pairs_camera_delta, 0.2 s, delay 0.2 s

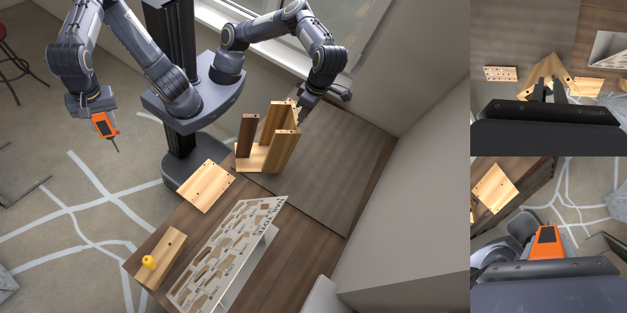R -383 -93 749, -9 53 84, -92 28 -28, 42. L 228 -135 861, -9 54 84, -59 65 -48, 18. Base. Camera 970, 9 -53 -84

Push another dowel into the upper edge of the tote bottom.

R: position x=+0 y=-1 z=-1 rotation rx=-0.1 ry=+0.0 rz=+0.0 grip=-10 | L: position x=+0 y=+9 z=+18 | base forward=+0 left=+0 turn_left=+0.0
